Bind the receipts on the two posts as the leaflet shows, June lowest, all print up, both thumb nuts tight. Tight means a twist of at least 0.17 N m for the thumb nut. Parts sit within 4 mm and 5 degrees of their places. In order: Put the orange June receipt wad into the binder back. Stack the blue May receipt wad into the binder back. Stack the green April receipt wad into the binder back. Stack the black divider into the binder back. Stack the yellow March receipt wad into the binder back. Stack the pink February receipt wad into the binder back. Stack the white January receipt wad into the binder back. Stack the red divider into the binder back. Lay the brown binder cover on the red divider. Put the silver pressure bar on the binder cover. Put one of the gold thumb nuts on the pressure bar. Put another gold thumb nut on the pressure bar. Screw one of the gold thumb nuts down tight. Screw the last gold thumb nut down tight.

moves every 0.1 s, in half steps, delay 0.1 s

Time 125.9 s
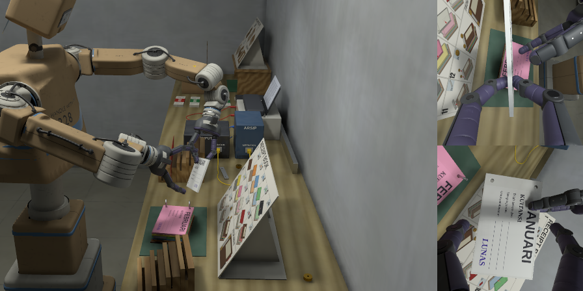C522 R481667601570550550525416549119t500432646i500568647e444619507 L489665617478577440407466489000t500508645i500493645e447595667

hold
L493498500
hold
R501500502503500501500
R508502504508504504500
R518506505512506507500
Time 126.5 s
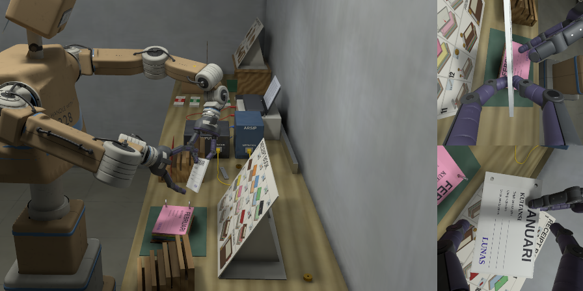C522 R481667601570550551525416548119t500432646i500568647e444619506 L489665617479577440407466489000t500508645i500493645e447595667

R526510506509506506500
R528512505507504503500
R517506503
hold
